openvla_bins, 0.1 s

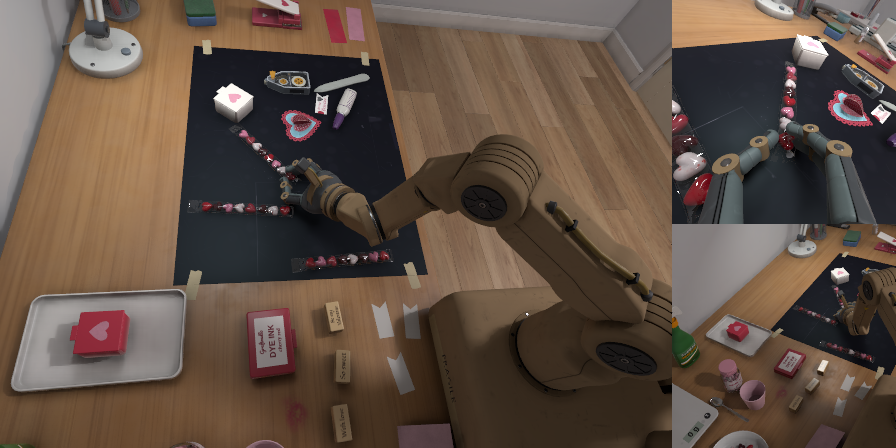R -86 -89 736, -65 -38 65, 61 -77 16, 11, tips 0 -12 122, 10 9 121, -10 16 123. Camera 625, 17 -47 -87

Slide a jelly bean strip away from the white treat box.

128 127 128 126 133 139 0 128 129 128 128 127 128 128 127 127
